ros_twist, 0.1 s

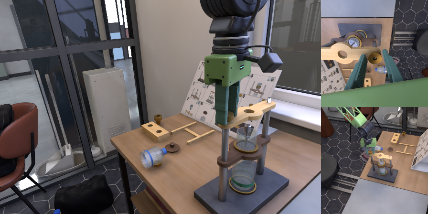R 944 -201 252, -1 0 -100, -97 -25 1, 39. Base. Camera 625 -455 445, 49 79 -37, 83 -55 -8

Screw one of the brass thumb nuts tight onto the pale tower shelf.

twist: {linear: {x: 0.000, y: 0.000, z: 0.000}, angular: {x: 0.04, y: -0.01, z: 1.57}}
gripper: {position: 0.039}
cmd_vel: {linear: {x: 0.000, y: 0.000}, angular: {z: 0.00}}
